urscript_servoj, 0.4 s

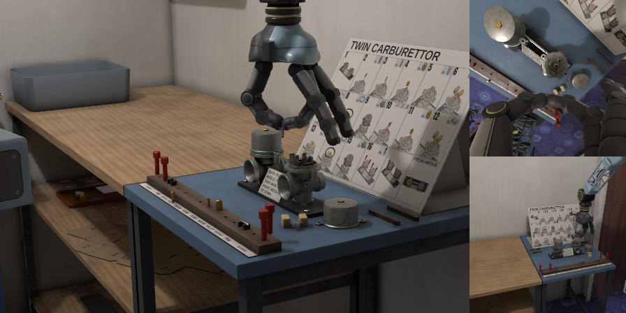R joints -16 33 -17 106 15 43 58, 697 35 956, -1 1 -100, 40 -92 -1, 0, tips 0 -12 158, 30 103 172, 0 9 160, -30 103 173. Torso joints 510. Base. Camera -172 -953 1232, 59 77 -24, 79 -62 -3
servoj([-0.2874, 0.5813, -0.3049, 1.8575, 0.2551, 0.7479, 1.0037])
rq_move(255)
set_thumb([0.000, -0.012, 0.158])
set_index([0.030, 0.103, 0.172])
set_middle([0.000, 0.009, 0.160])
set_ring([-0.030, 0.103, 0.173])
set_torso([0.510])
set_base([0.000, 0.000, 0.0000])

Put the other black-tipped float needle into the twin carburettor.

servoj([-0.3734, 0.6934, -0.4288, 1.7636, 0.3961, 0.7685, 1.4867])
set_thumb([0.000, -0.010, 0.157])
set_index([0.030, 0.104, 0.172])
set_middle([0.000, 0.004, 0.157])
set_base([0.000, 0.000, 0.0002])
